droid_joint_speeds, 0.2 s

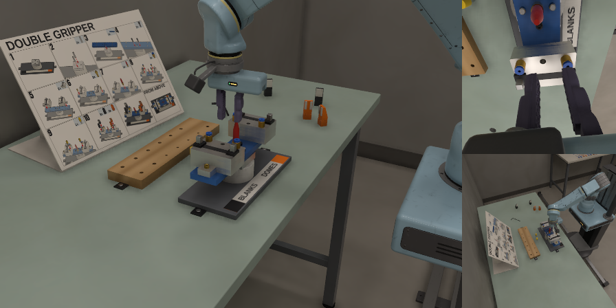R joints -56 43 -52 101 22 66 53, 533 189 168, 0 0 -100, -99 -10 0, 23. Torso joints 575. Base. Camera 97 1002 549, 41 -79 -45, -88 -47 2

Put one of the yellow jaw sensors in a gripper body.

[0.37, 0.44, -0.04, -0.40, 0.28, 0.19, 0.48, 0.69, 0.001, 0.000, 0.000, 0.00]
